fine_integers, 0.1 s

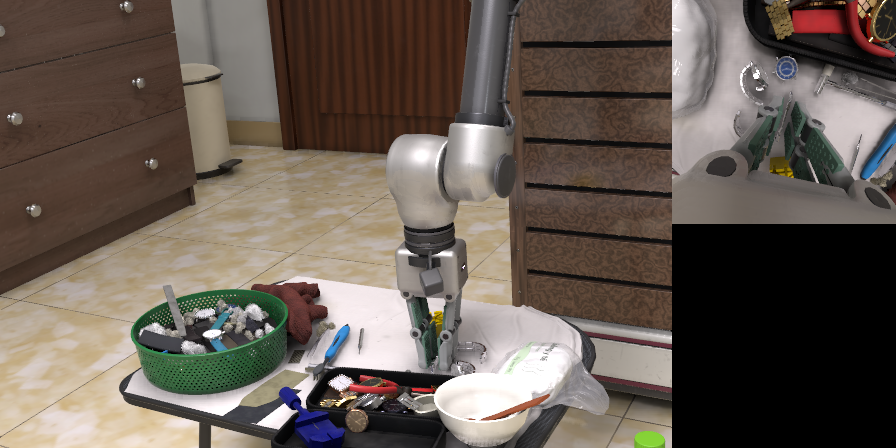R 813 -184 20, -1 1 -100, 15 -99 -1, 14. Camera 1797 308 572, -80 -51 -32, -51 85 -9
81266,-18421,2035,-31263,-2389,107,1400

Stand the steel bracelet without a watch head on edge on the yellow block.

81294,-18408,2116,-31296,-2327,166,1
